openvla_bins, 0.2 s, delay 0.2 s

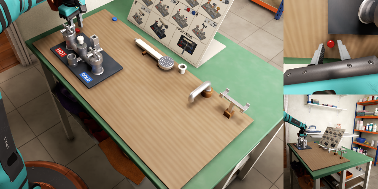R -281 -290 1211, 0 63 78, -56 64 -52, 37. Camera 790, 1 -63 -78

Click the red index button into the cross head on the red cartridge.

128 128 128 128 128 128 86
